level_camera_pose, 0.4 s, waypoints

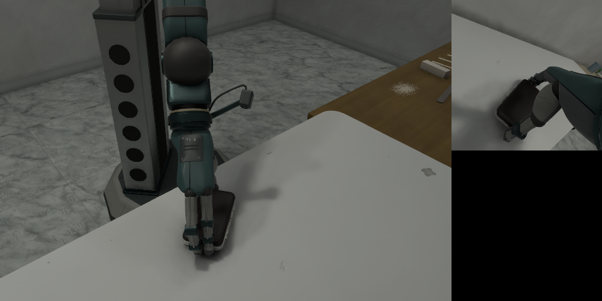R -14 434 394, 15 99 -6, -8 -5 -100, 96, tips 16 -20 118, 21 108 123, 4 106 125. Camera 451, 2 61 79, 100 -3 0
R497609349515599494492495400096t500500500i500500500m500500500

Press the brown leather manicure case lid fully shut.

R497609348502600497510496401096t499501501i500497501
